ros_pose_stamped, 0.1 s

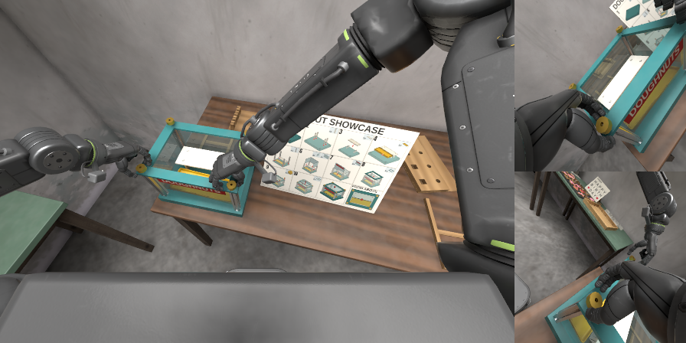R 360 76 210, 1 1 -100, -12 99 1, 35, tips 12 16 105, 20 63 105, 6 63 105, -8 34 53, -18 33 47. L 416 335 206, -3 1 -100, -89 46 3, 35, tips 13 -16 105, 19 -63 105, 6 -63 106, -8 -34 53, -18 -33 48. Base. Head 0 58. Camera 121 2 668, 52 0 -85, 0 -100 0
right_pose: {position: {x: 0.3603, y: 0.0759, z: 0.2102}, orientation: {x: -0.062, y: 0.998, z: 0.004, w: 0.004}}
right_gripper: {position: 0.0350}
right_thumb: {thumb_x: 0.0124, thumb_y: 0.0155, thumb_z: 0.1046}
right_index: {index_x: 0.0201, index_y: 0.0633, index_z: 0.1052}
right_middle: {middle_x: 0.0056, middle_y: 0.0630, middle_z: 0.1054}
right_ring: {ring_x: -0.0083, ring_y: 0.0340, ring_z: 0.0526}
right_little: {little_x: -0.0182, little_y: 0.0332, little_z: 0.0472}
left_pose: {position: {x: 0.4156, y: 0.3352, z: 0.2060}, orientation: {x: 0.520, y: -0.854, z: -0.011, w: 0.009}}
left_gripper: {position: 0.0346}
left_thumb: {thumb_x: 0.0130, thumb_y: -0.0157, thumb_z: 0.1046}
left_index: {index_x: 0.0194, index_y: -0.0627, index_z: 0.1051}
left_middle: {middle_x: 0.0055, middle_y: -0.0631, middle_z: 0.1058}
left_ring: {ring_x: -0.0083, ring_y: -0.0336, ring_z: 0.0529}
left_little: {little_x: -0.0183, little_y: -0.0332, little_z: 0.0484}
base: {forward: 0.0000, left: 0.0000, turn_left: 0.000}
head: {pan: 0.000, tilt: 1.018}

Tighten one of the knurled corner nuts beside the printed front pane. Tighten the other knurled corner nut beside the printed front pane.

right_pose: {position: {x: 0.3601, y: 0.0732, z: 0.2107}, orientation: {x: -0.326, y: 0.945, z: 0.001, w: 0.002}}
right_gripper: {position: 0.0354}
right_thumb: {thumb_x: 0.0125, thumb_y: 0.0154, thumb_z: 0.1046}
right_index: {index_x: 0.0201, index_y: 0.0634, index_z: 0.1051}
right_middle: {middle_x: 0.0057, middle_y: 0.0629, middle_z: 0.1054}
right_ring: {ring_x: -0.0083, ring_y: 0.0340, ring_z: 0.0541}
right_little: {little_x: -0.0175, little_y: 0.0329, little_z: 0.0476}
left_pose: {position: {x: 0.4168, y: 0.3335, z: 0.2071}, orientation: {x: 0.738, y: -0.674, z: -0.001, w: 0.001}}
left_gripper: {position: 0.0347}
left_thumb: {thumb_x: 0.0133, thumb_y: -0.0153, thumb_z: 0.1046}
left_index: {index_x: 0.0194, index_y: -0.0628, index_z: 0.1051}
left_middle: {middle_x: 0.0055, middle_y: -0.0632, middle_z: 0.1058}
left_ring: {ring_x: -0.0083, ring_y: -0.0338, ring_z: 0.0541}
left_little: {little_x: -0.0182, little_y: -0.0331, little_z: 0.0489}
base: {forward: 0.0000, left: -0.0001, turn_left: 0.000}
